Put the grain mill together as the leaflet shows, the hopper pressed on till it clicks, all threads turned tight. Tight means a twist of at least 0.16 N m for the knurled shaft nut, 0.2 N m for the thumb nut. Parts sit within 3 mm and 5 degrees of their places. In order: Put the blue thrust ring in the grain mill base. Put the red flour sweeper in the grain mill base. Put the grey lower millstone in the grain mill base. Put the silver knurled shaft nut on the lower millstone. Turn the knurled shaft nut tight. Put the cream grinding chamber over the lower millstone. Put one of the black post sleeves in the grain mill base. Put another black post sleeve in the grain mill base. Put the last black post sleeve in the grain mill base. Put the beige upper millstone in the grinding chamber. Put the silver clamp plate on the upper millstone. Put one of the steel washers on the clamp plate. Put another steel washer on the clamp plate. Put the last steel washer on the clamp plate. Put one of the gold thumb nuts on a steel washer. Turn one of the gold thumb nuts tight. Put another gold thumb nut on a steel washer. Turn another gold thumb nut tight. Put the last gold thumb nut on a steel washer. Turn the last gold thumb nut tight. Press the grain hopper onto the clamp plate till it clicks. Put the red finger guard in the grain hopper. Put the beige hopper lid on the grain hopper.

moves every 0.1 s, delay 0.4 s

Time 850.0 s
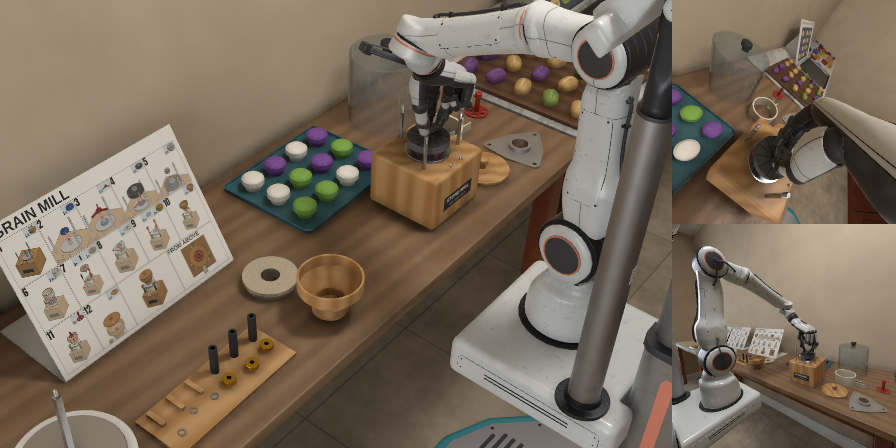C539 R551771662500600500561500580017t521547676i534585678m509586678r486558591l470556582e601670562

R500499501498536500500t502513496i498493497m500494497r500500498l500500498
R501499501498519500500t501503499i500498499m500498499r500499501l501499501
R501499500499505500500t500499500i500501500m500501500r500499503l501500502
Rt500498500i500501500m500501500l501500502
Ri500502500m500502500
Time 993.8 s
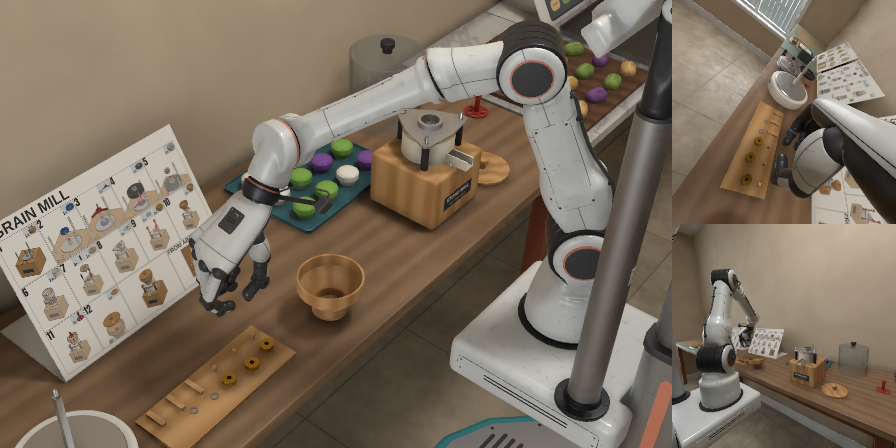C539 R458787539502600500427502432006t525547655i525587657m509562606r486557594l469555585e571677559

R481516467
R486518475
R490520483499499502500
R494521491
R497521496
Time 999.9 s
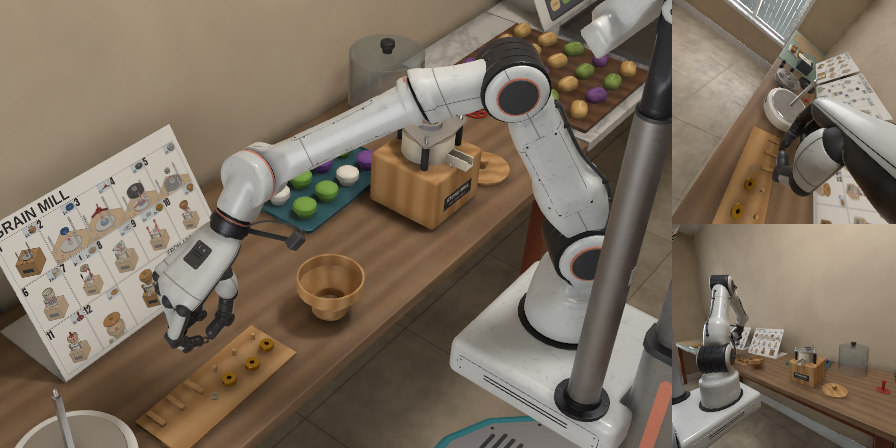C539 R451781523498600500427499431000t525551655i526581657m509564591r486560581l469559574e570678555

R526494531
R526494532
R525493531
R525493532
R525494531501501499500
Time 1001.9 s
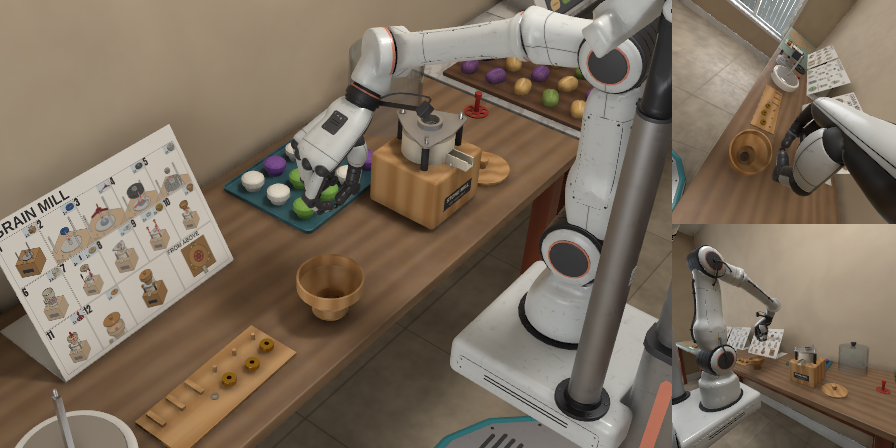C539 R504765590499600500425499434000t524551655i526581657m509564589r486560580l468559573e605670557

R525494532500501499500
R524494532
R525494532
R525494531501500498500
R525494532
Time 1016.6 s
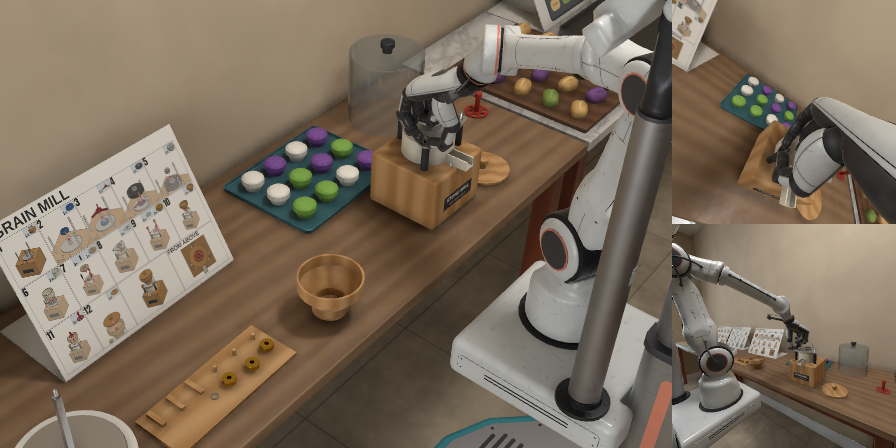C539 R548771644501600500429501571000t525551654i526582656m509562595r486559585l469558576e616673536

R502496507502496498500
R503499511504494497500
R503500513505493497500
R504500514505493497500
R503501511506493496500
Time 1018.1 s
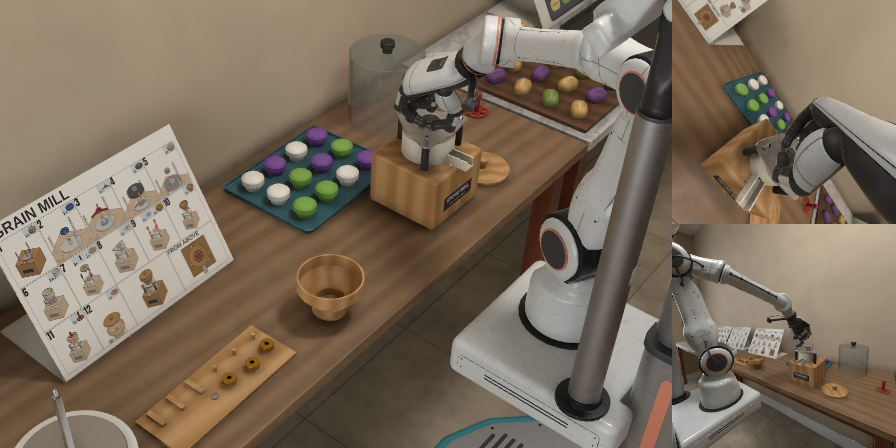C539 R550767654513595530408500540000t525551654i526581656m509562594r486559584l470558576e616673536

R500508500
R500505500
hold
hold
hold
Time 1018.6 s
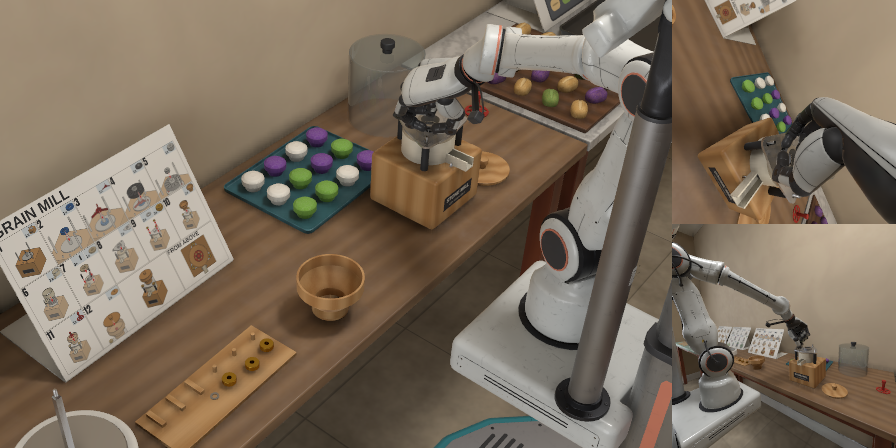C539 R550770654514593535406501534000t525551654i526581656m509562594r486559584l470558576e615672537

Rt500501500i500499500
Rt500499500i500501500
Rt500498500i500502500
Rt500498500i500503500
Rt500497500
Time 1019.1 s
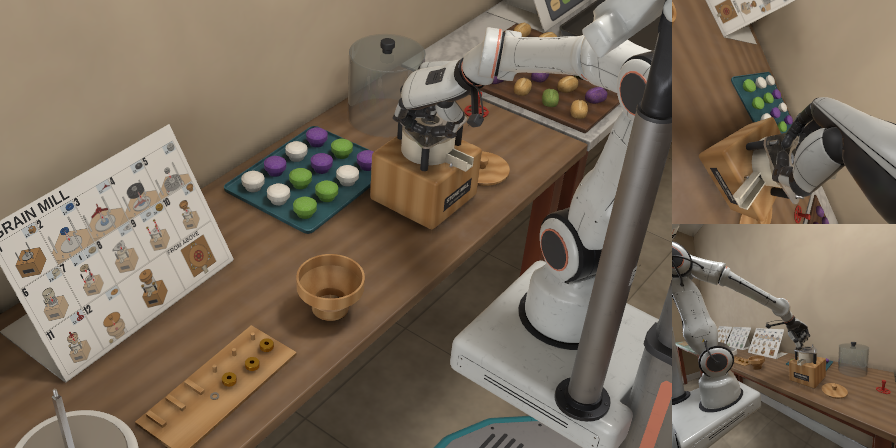C539 R550771654513593535406501534000t525551654i526581656m509562594r486559584l470558576e615672537

Rt500495500i499506500m500500502r500499502l500500501
Ri499507501m500499506r500499503l500499502
Ri499506501m500500508r500501505l500499502
Ri499503501m500500507r500501505l500499502
R501499500m500500503r500500503l500500502
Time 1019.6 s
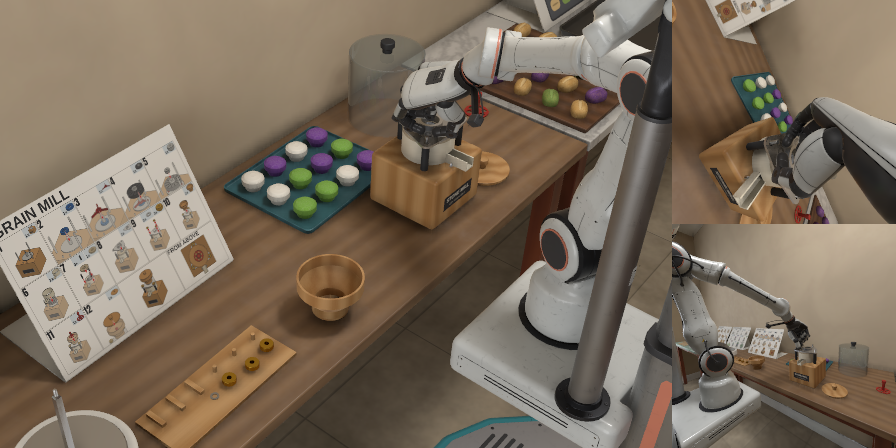C539 R550771654513593535406501534005t524547654i526585656m509562594r486559584l469558576e615672537

R500493500m500500503r499500503l501500502
R500486500499500500500r500499502l501500502
R500486500495500502500i500498500r500499502l501500502
R501490499490500503500t500502500i500497500r500498502l501499504
R500491500486500504500t500501500i500498499
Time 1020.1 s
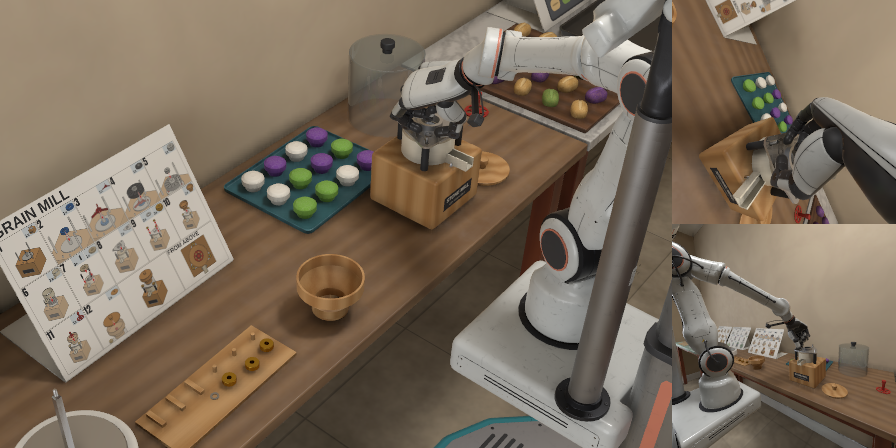C539 R550770653513593535406501534010t524545654i524590657m509561603r486559590l469556580e616673537

R500491500485500505500t500504499i500496498m500500498r500500498l501500500
R500491499486500506500t500499500i500499500m499500501r500500501l500500501
R500491499486500505500t500501499i500497499m499500500r500500499l500501500
R500492499489500504500t500500501i500500501m500500502r500500501l500500502
R500495500492500503500t500501500i500499500m500501500l500500501
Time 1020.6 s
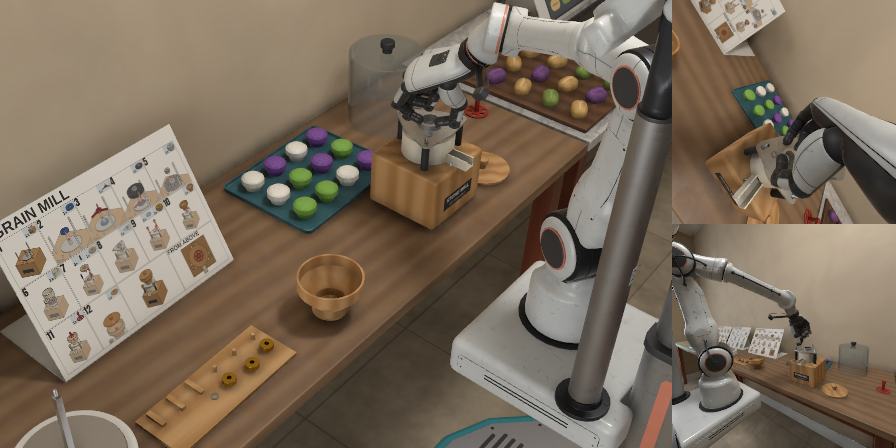C539 R550764652509598520406501534008t524546654i525588656m509562605r486557593l470555584e613672539

R500497500495500501500t500500501m500501501r500500501
hold
Rm500500501
hold
hold
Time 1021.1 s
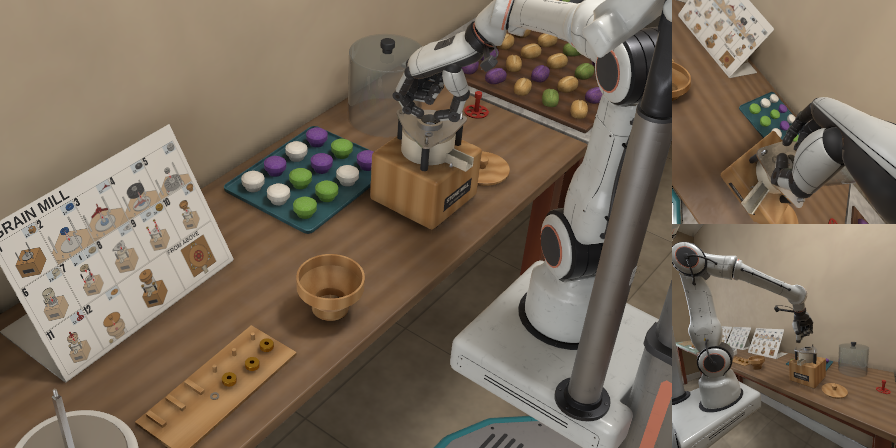C539 R549760651501600500406501533006t524547654i525587657m509562605r486557594l470556585e609670548

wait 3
R502509502
R503518504500500501500
R503520504
R502517502
R501516501
R500514500
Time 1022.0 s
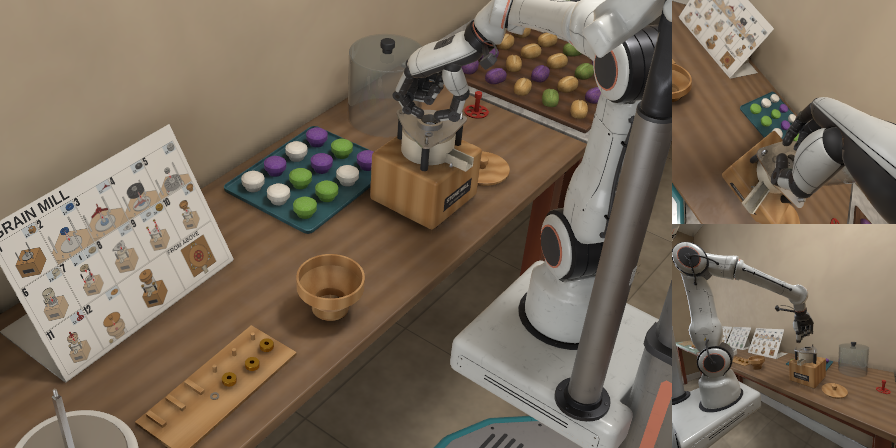C539 R550763651501600500406501533006t524547655i525587657m509562605r486557594l470556585e608670550

R500508500
hold
Ri500500501
hold
Rt500503500i500498501
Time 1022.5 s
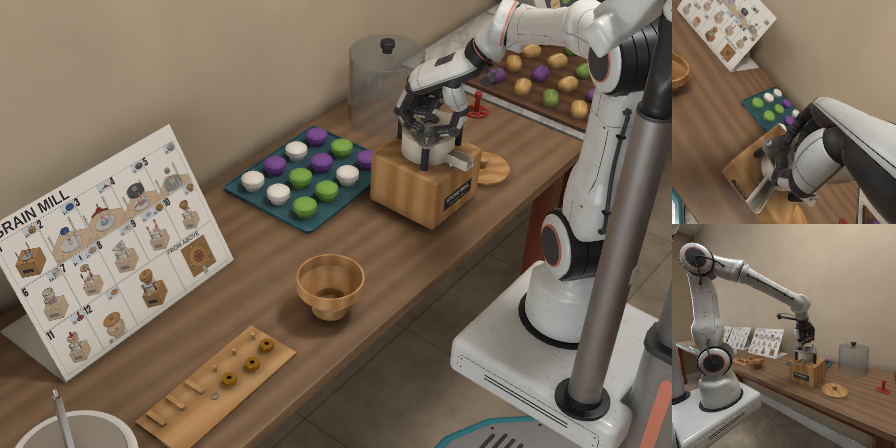C539 R550772652500600500406500533006t524547655i525586656m509562605r486557594l470556585e607670553

Rt500505500i500496501
R501502499
Rt500504500i500496501
Rt500503500i501496501
Rt500499499i500499500
Rt500501498i500498499m500500498r500500498l501500498
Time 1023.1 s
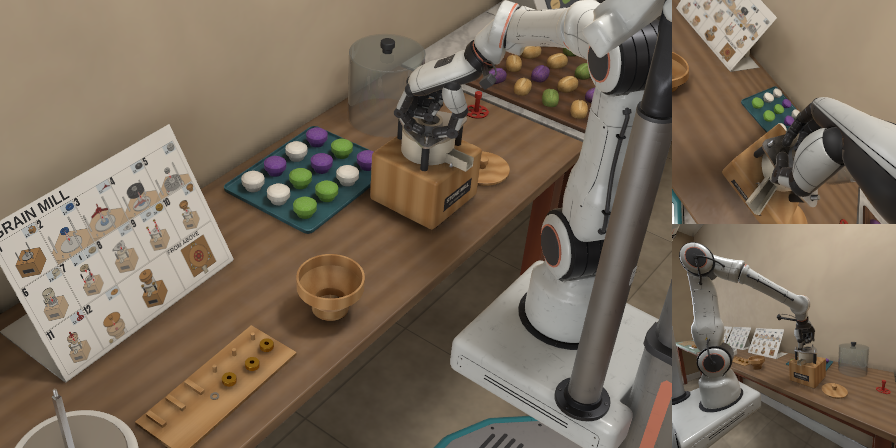C539 R550772652500600500406500533001t525550655i526584656m509562605r486557594l470556585e607670553

Rt500504497i500496498m500499495r500500496l501500496
R501501499t501505497r500500496
R501498500t501506497i501495498m500500495r500500496l501501496
R501495500m500500495r500500496l501501496
R500491500t501505498i501496498r500501496
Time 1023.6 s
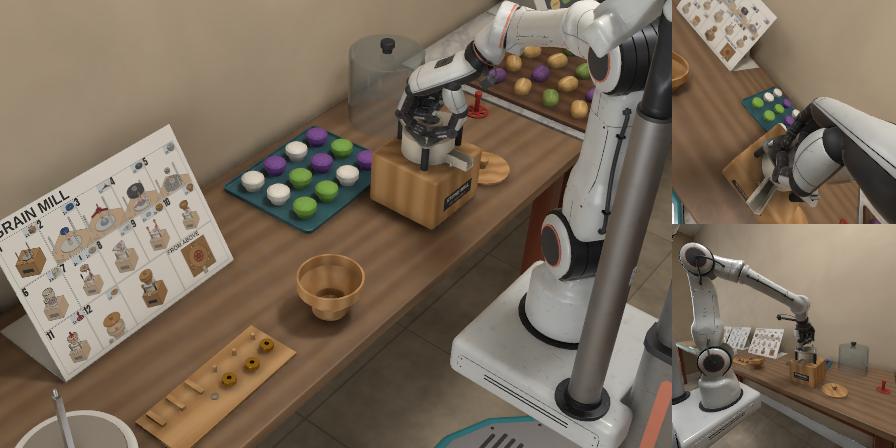C539 R550772652500600500406500533000t524550654i526582656m509562604r486557593l470556584e607670553

R500489499t500503499i500497499m500500496r500501496l500501497
R500487499t500502499i500498499m500501497r500501497l500501497
R500486500m500502498r499502498
R500490500l500501500
Rm500500501l500500501
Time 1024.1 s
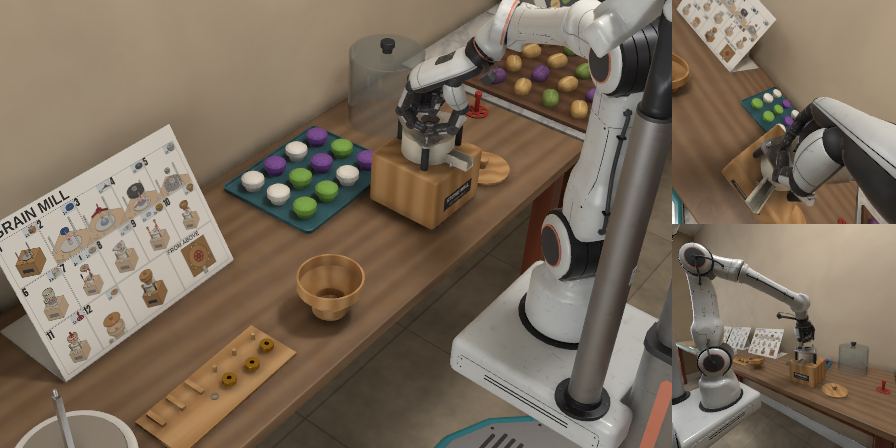C539 R550769652500600500406500533000t525551654i526582656m509561596r486558585l470557577e608670552

hold
hold
hold
R498500492
R496501484
R495500481
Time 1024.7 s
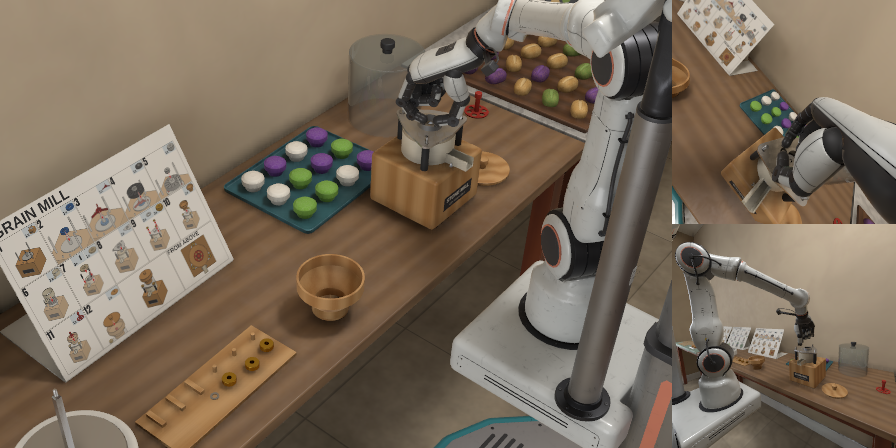C539 R550765652500600500406500533000t524551654i526582656m509562594r486559584l469558576e608670551

R496499485i501497499r500500501
R498500491t501503499m500501500r500500499
R499500497500500500500m500501499l501500499
Rt500502500r500500499l501500500
Rm500499500
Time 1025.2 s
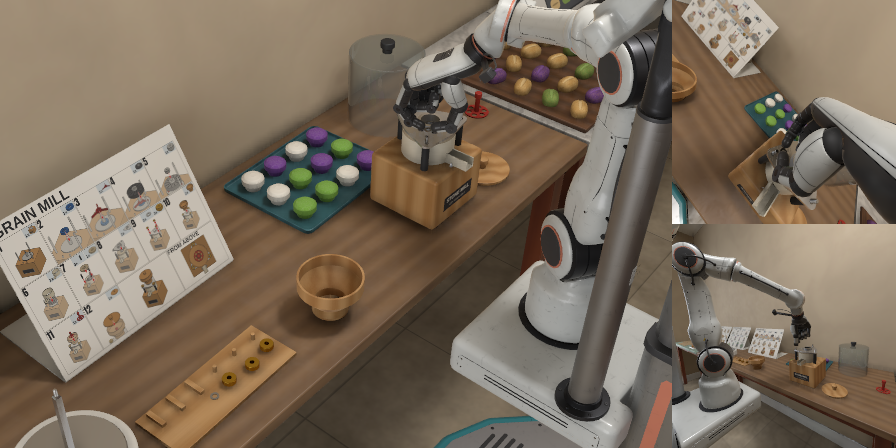C539 R548765645500600500406500533000t524551654i526582656m509562594r486559584l469558576e610671545

R501500500m500500501r500500501
Rt501503499m500500501
hold
hold
hold
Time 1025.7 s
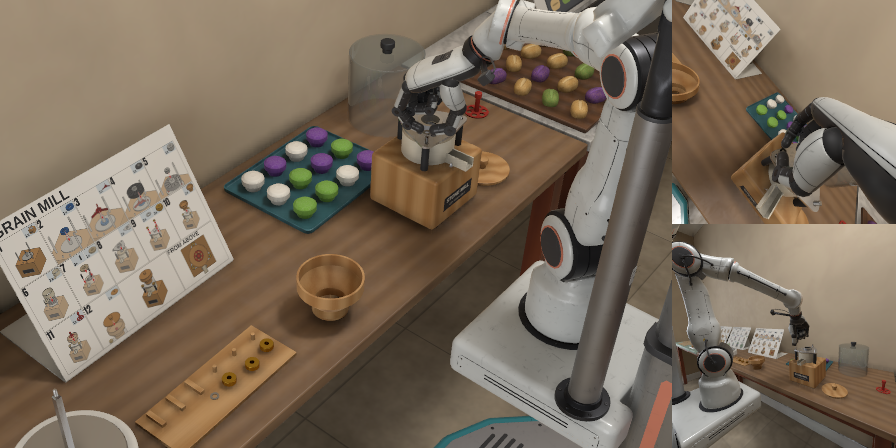C539 R548765645500600500406500533000t524550655i526581656m509562594r486559584l470558576e610671544

hold
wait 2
R500506501
R500511501
R500513501
R501511500
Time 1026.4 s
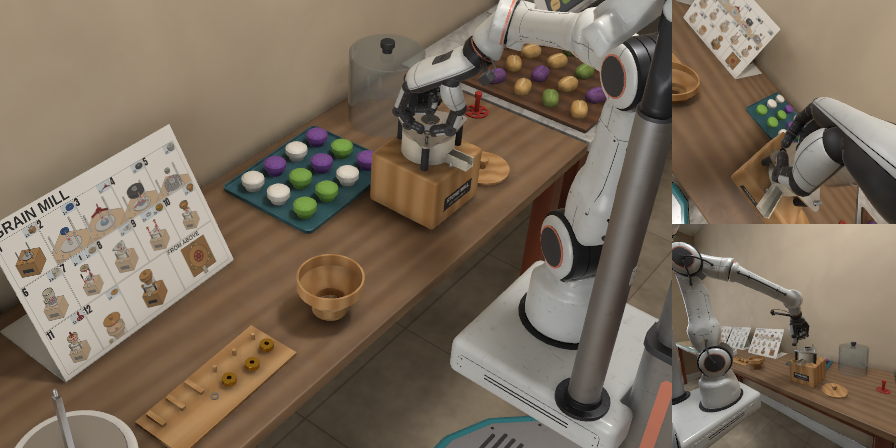C539 R548765645500600500406500533000t525551655i526581656m509563595r486559584l470558576e610671544

R501509500
R501505500
R500502500
hold
Rt500504499i500497499
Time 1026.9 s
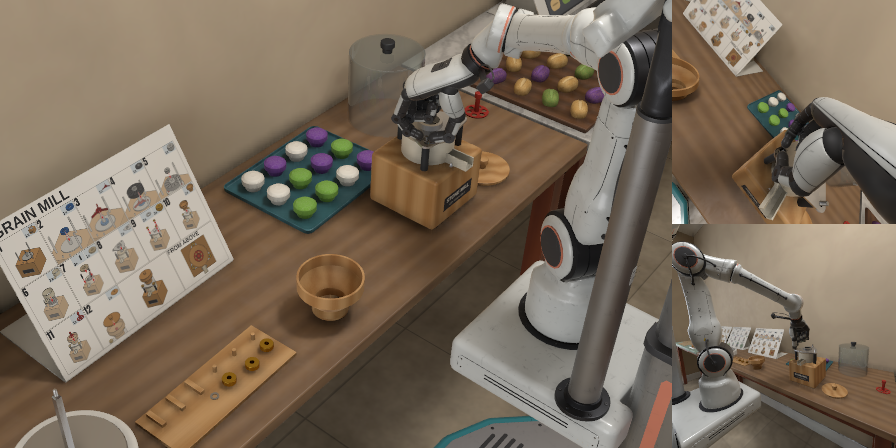C539 R548771645500600500406500533000t525551655i526581656m509563595r486559584l470558576e609670547

Rt500504498
Rt500503499m500500499r500500499
Rt500501500i500499500m500500499
Rt500499500i500501500m500500501r500500501
Rt500498500i500502500m500500501r500500501
Rt500497500i500503500
Rt500497500i500503500
hold
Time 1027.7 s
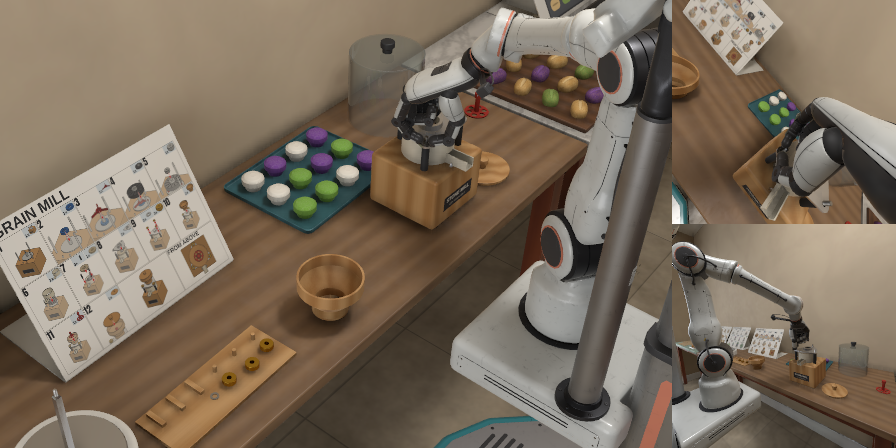C539 R548772645500600500406500533001t525550655i526582656m509563594r486559584l470558576e609670547

Rt501498500
R501499500
R501493500
R500487500m500500501l500500501
R500482500t499501500m500499505r500500503l500498503
R500483500i499501500m500499508r499501505l500498506
R500489500m500500507
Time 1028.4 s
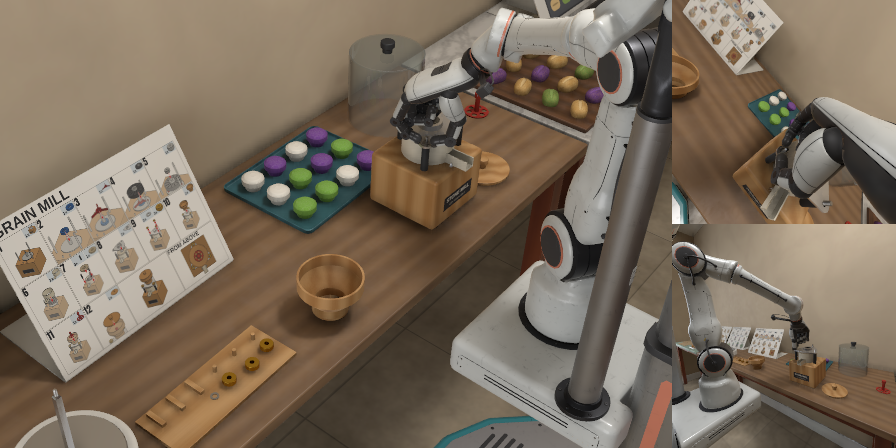C539 R548771645500600500406500533006t526547655i526585656m509563595r486559585l470558576e609670546

Rm500500503r500500503l501499503
Rm499500503r500499502l501500502
Rr500499502l501500502
R500499499t500499500i500501500r500499502
R499492498r500499502
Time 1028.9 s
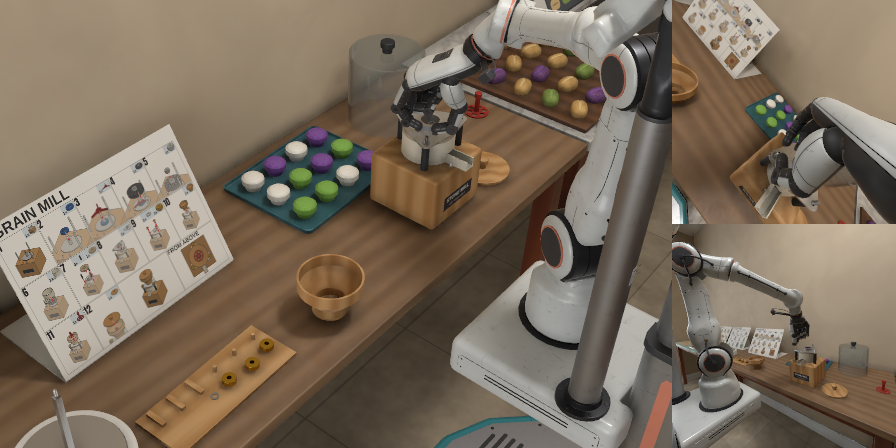C539 R548764645500600500406500534005t525548655i525586656m509562603r485560590l469556582e610671544

R497486496
R495487493500497500500r500499501
R493493490499494500500
R487499483499489500500
R480502475500485500500
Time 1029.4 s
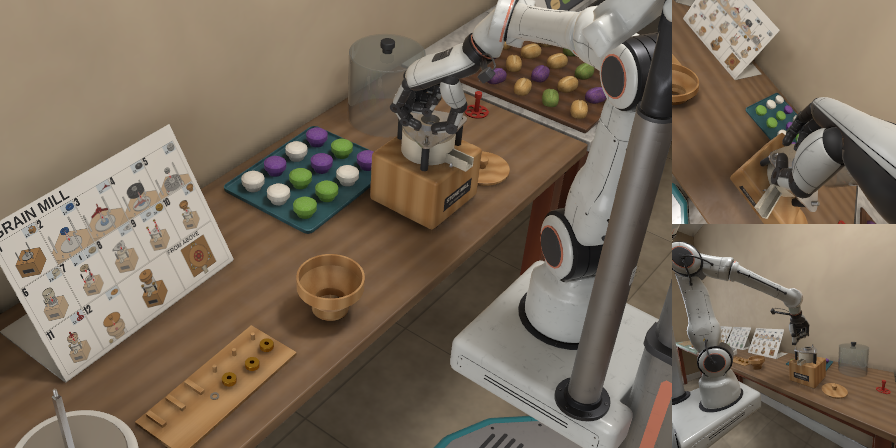C539 R547762645500600500406500533006t525547655i525587656m508561605r486558593l470555584e611671543

R476503469500483500500
R475502467499482500500
R474502466499481501500
R475502467499481501500
R475502467499482501500
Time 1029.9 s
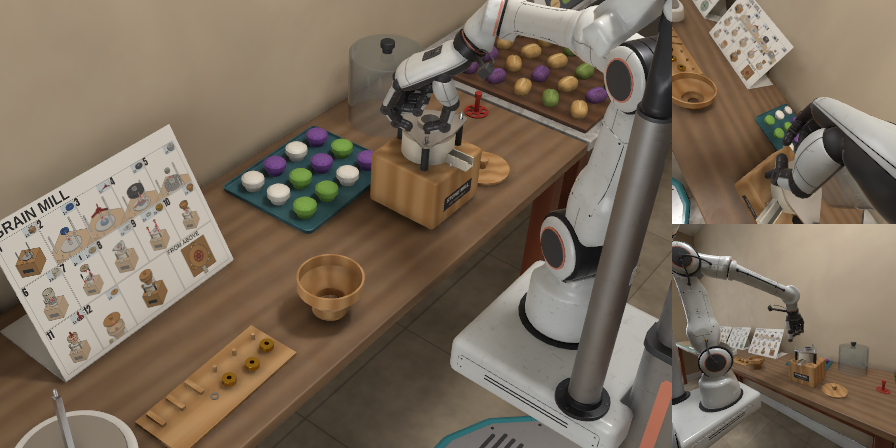C539 R540760635501600501401501516006t525547655i525587656m508561605r486557594l470555584e612671543

R474502467499482501500
R474503466498481501500
R475504467498481501500
R474504467499482501500
R474504467499482501500
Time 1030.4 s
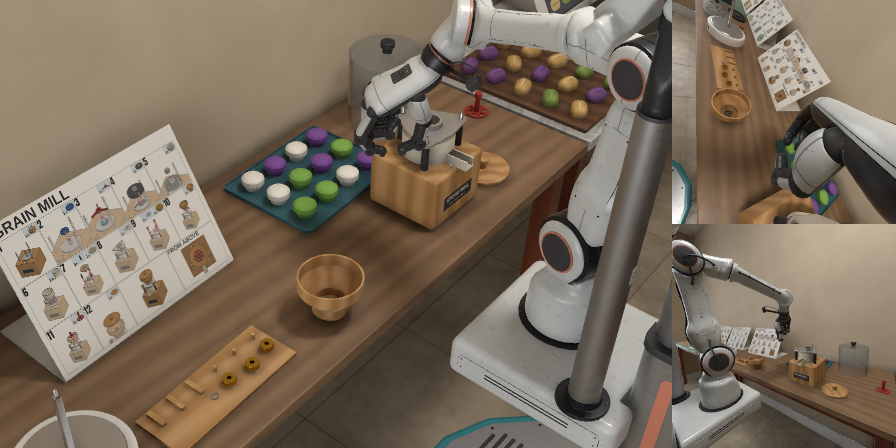C539 R528761619501600501401501484006t525547655i525587656m508561605r486557594l470555584e614671545

R475506466498482501500
R475507466498482501500
R474508466499481501500
R474508467499481501500
R474509467499482501500
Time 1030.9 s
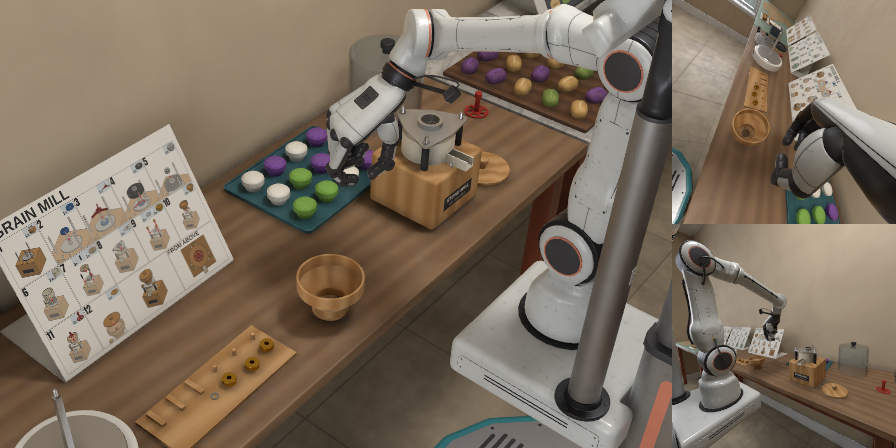C539 R512764599501600501415502448006t525547655i525587656m508561605r486557594l470555584e609670554

R475510467498482501500
R475511467498482501500
R475512467499482502500
R475513466499482501500
R475513467499482501500
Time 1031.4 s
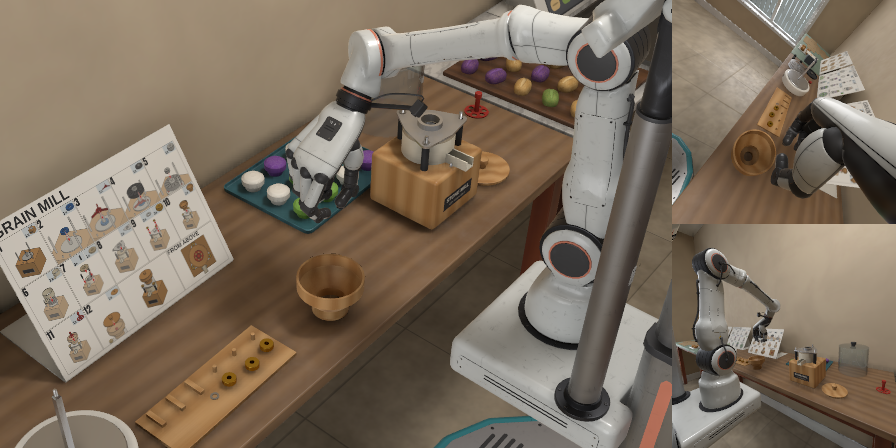C539 R498768581502600501438502422006t525547655i525587656m508562605r486557594l470555584e597671562

R474515467499482501500
R475516467499482501500
R475517467499482501500
R475517467499482501500
R475517467499482501500
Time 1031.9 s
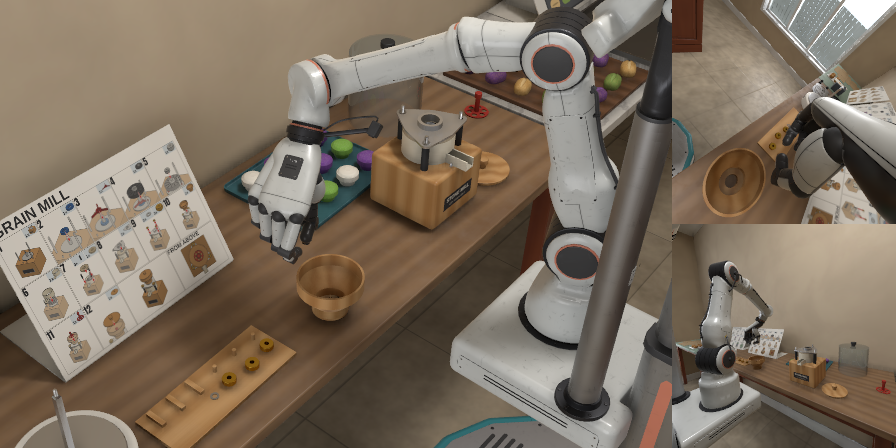C539 R484776563501600501469502405006t525547655i525587656m508562605r486557594l470555584e578675565

R475517467499482501500
R476517468499482501500
R476518467499482501500
R476517467499482501500
R476517467499482500500
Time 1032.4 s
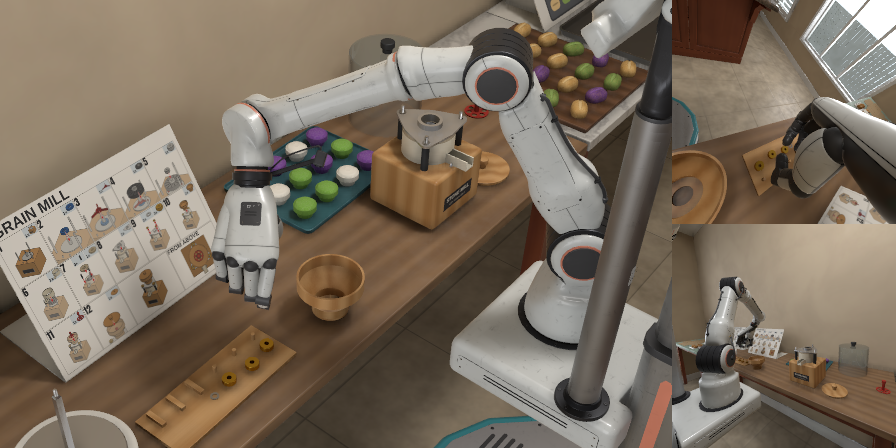C539 R470785545501600501503501400006t525547655i525587656m508562605r486557594l470555584e556686562

R481514475500483501500
R487512482500485501500
R491514486499491501500i500499500
R492520488
R494522492500499501500
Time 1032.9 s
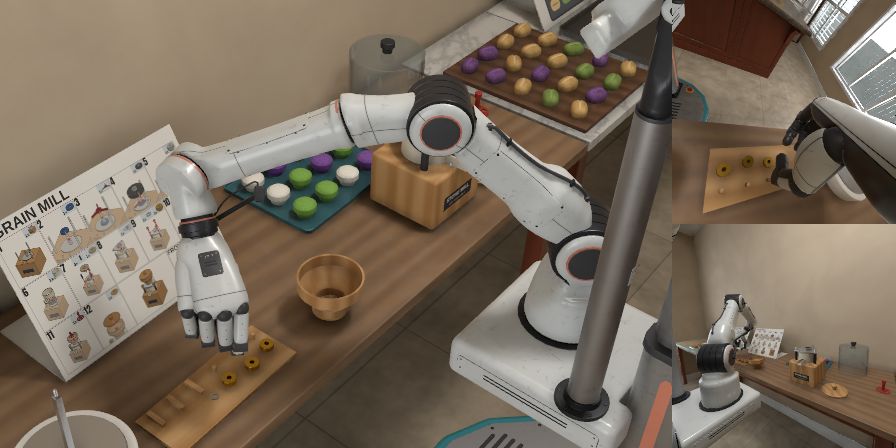C539 R456795527502600501537500407006t525547655i525587656m508562605r486557594l470555584e536704555

R497521496500500501500
R500512499
hold
hold
hold
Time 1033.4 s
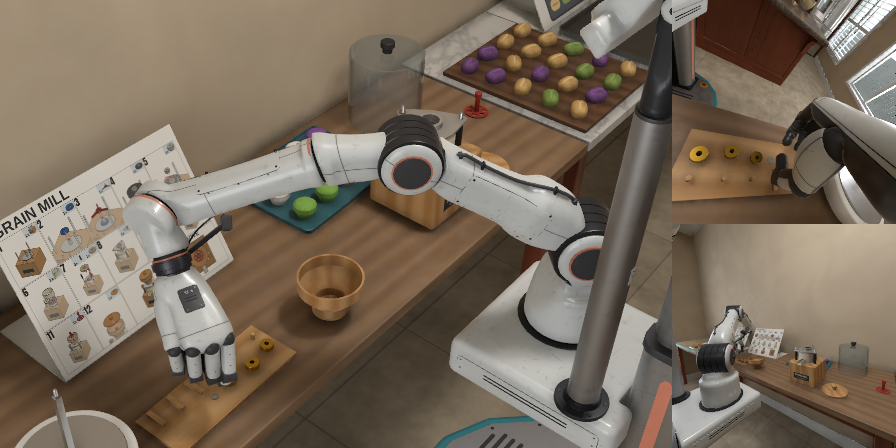C539 R451804521501600501548500412006t525546655i525587657m508561605r486557594l470555584e530713552

hold
hold
hold
hold
R502498500
hold
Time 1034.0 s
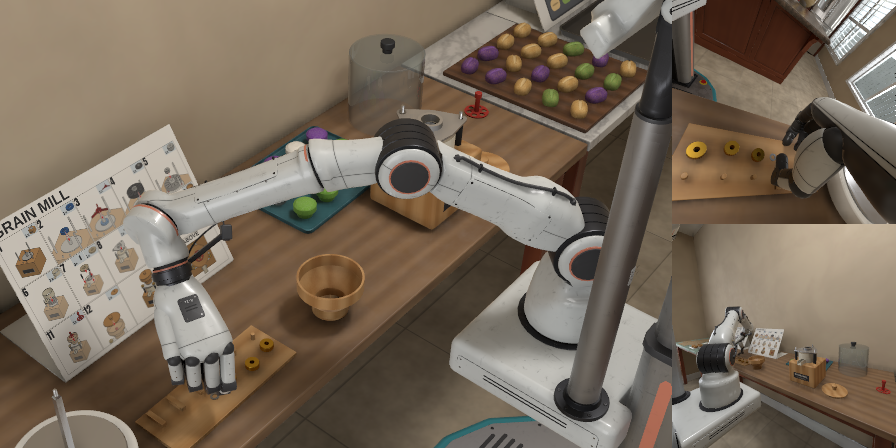C539 R451807520500600500548500412006t525546655i525587657m508561605r486557594l470555584e530714552

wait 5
R501508501
R501517501
R502520501
R502516500
R501515500500499501500
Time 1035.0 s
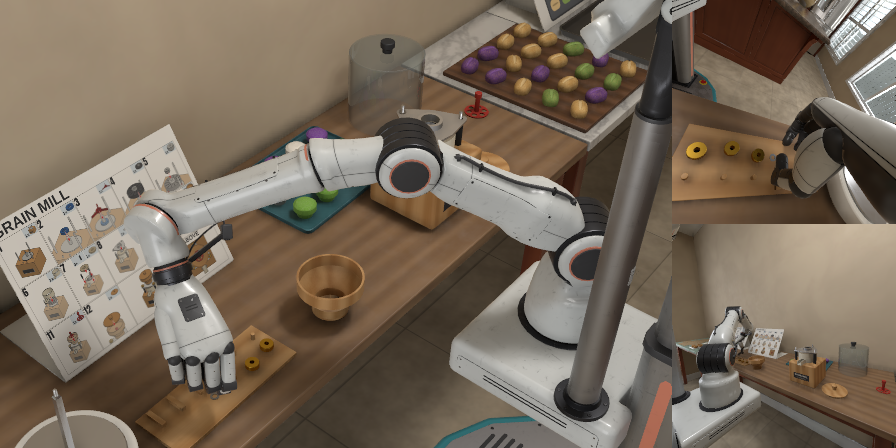C539 R451807520500600500548500412006t525546655i525587657m508561605r486557594l470555584e529714552

R501512500
R501506500
hold
hold
Rt500505500i500496501
